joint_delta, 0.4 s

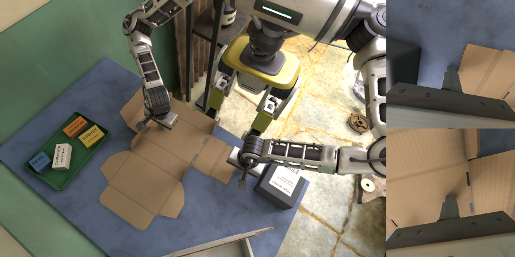R joints 28 45 -55 108 46 -90 51, 358 -214 15, 0 -4 -100, -1 -100 4, 0. L joints 73 31 -113 102 67 -66 80, 362 118 12, 0 4 -100, -1 -100 -4, 0. Torso joints 465. Base. Camera 648 59 802, -39 -19 -90, -50 87 3

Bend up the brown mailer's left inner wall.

R496497496487497511495500 L496482506486507498496500 T499 B500500500
